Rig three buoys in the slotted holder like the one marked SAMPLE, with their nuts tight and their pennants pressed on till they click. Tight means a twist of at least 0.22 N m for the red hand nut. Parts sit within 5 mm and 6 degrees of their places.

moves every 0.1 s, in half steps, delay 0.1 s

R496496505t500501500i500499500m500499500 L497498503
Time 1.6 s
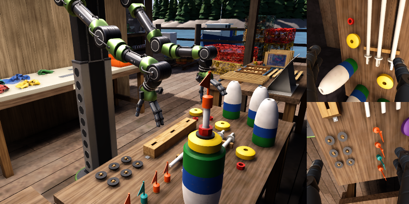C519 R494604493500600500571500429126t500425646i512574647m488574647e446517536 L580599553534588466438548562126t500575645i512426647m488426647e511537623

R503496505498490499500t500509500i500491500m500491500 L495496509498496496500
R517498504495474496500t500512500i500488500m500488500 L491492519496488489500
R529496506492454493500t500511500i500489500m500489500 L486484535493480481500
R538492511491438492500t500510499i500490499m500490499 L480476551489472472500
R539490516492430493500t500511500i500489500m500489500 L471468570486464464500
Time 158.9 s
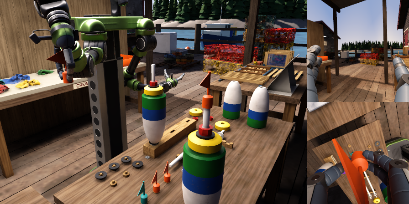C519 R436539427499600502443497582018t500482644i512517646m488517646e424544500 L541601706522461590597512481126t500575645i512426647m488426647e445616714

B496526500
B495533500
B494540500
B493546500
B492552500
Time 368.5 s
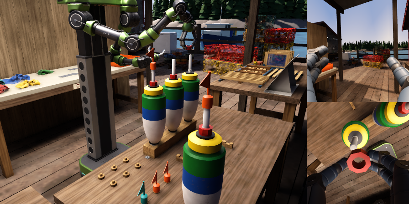C519 R554539617500600500410500457032t500476645i512525647m488524646e471534626 L507562760522462590597512481108t500563645i512438647m488438646e411575768

R511490520
R509506513500498500500
R505510507
hold
hold
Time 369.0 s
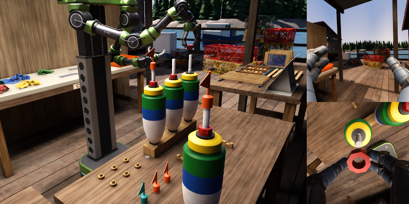C519 R557539621500600500410500456032t500476645i512525647m488524646e472532628 L507562760522462590597512481108t500563645i512438647m488438646e411575768

hold
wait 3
R497498500
hold
hold
R500512487497500500500
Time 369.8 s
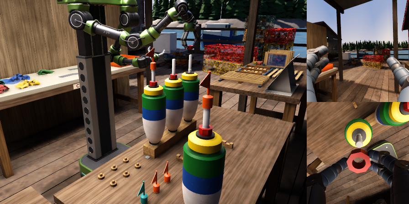C519 R557539621500600500410500456032t500476645i512525647m488524646e472532628 L507562760522462590597512481108t500563645i512438647m488438646e411575767

R504528474494500500500
R504536474
R500536484
R498528493
R496520499498500499500
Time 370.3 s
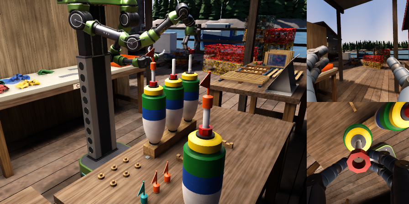C519 R558546617499600498410499456032t500476645i512525647m488524646e470534627 L507562760522462590597512481108t500563645i512438647m488438646e411575767

R497514500
R497514500
R496524499
R496536499
R496554499
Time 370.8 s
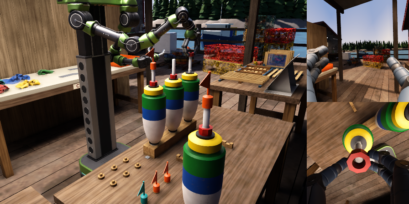C519 R558551617500600497410499456032t500476645i512525647m488524646e469538627 L507562760522462590597512481108t500563645i512438647m488438646e411575767

R497568500
R497578500
R496580502
R494568500
R496552499
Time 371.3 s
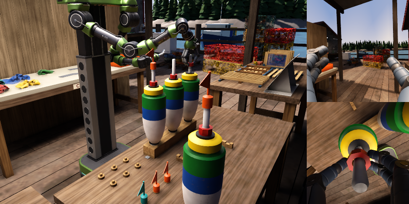C519 R558568617500600498410499456032t500476645i512525647m488524646e465546628 L507562760522462590597512481108t500563645i512438647m488438646e411575767

R497528500
R497512500
R497502500
hold
Rt500509498i500489497m500493498
R496500499500508500500t500511498i500488497m500491498
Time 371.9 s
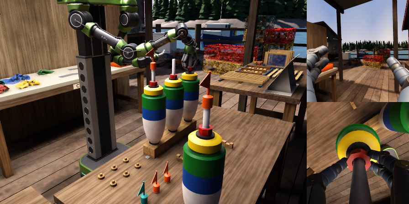C519 R558572617500600497410499456032t500476645i512525646m488524646e464548628 L507562760522462590597512481108t500563645i512438647m488438646e411575767

R497498497503548500500t500513496i500486496m500490497
R497498497506584500500t500510497i500490497m500492498
R498496499504574498500t500503499i500497499m500498499
R497496500501530498500t500499500i500501500m500501500
R497498500500460500500t500498500i500503500m500503500
